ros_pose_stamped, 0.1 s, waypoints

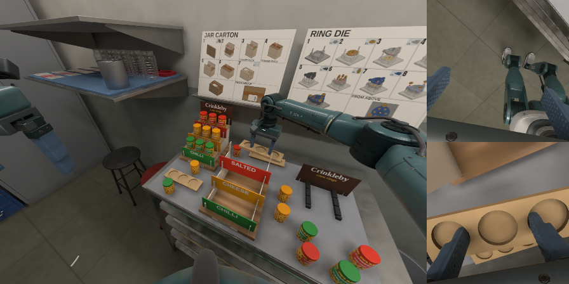R 605 -236 169, 0 -1 -100, 62 78 -1, 72. L 296 294 393, 0 0 -100, 0 -100 0, 110. Base. Head -2 36. Camera 117 -4 562, 81 -3 -59, -4 -100 0
right_pose: {position: {x: 0.6054, y: -0.2363, z: 0.1691}, orientation: {x: 0.330, y: 0.944, z: -0.003, w: 0.002}}
right_gripper: {position: 0.0720}
left_pose: {position: {x: 0.2958, y: 0.2937, z: 0.3934}, orientation: {x: 1.000, y: 0.000, z: 0.000, w: 0.000}}
left_gripper: {position: 0.1100}
base: {forward: 0.0000, left: 0.0000, turn_left: 0.000}
head: {pan: -0.042, tilt: 0.625}

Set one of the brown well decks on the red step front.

right_pose: {position: {x: 0.5903, y: -0.2119, z: 0.2343}, orientation: {x: 0.302, y: 0.953, z: -0.006, w: -0.002}}
right_gripper: {position: 0.0684}
left_pose: {position: {x: 0.2958, y: 0.2938, z: 0.3931}, orientation: {x: 1.000, y: 0.000, z: 0.000, w: 0.000}}
base: {forward: 0.0000, left: -0.0001, turn_left: 0.000}
head: {pan: -0.035, tilt: 0.624}
